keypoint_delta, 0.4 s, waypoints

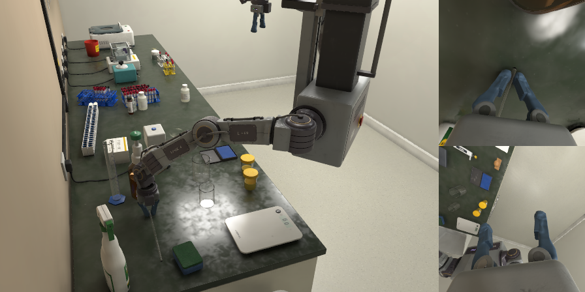R 159 367 1576, 0 100 0, 49 0 87, 72. L -246 879 1031, 0 100 0, 95 0 30, 4. Camera 892, 0 51 86, 100 0 0

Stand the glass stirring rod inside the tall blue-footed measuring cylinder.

R500500500 L500481500497500499505500502
